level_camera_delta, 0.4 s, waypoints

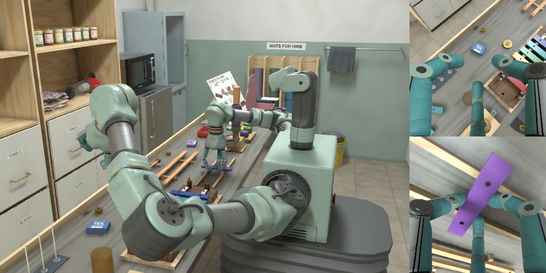R 45 632 1567, 0 100 0, -32 0 -95, 33, tips 0 -27 147, 19 13 146, -20 13 146. L -262 338 950, -33 67 67, 63 -37 68, 43, tips 0 30 147, 26 -15 146, -25 -15 147. Base. Camera 665, 0 30 95, 100 1 0

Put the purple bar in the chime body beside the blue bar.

R491420469500500500485t500507498i499495499m501495499 L500500500500500500501t500500500i500499500m500500500 B500500500
